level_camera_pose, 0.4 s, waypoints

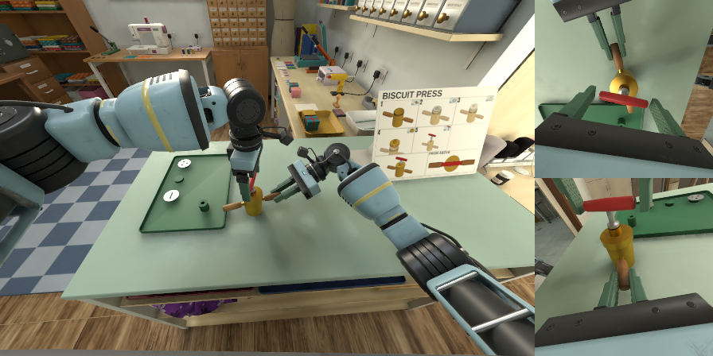R 28 429 345, -83 48 -27, -31 -1 95, 19. L -42 345 324, 1 100 0, -17 0 -99, 94. Base. Camera 471, 0 71 70, 100 0 0
R507607336417548473469499595019 L489586331501600500483500401094 B500500500

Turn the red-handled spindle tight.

R507607336417548473469500595007 L489586331501600500483500401072
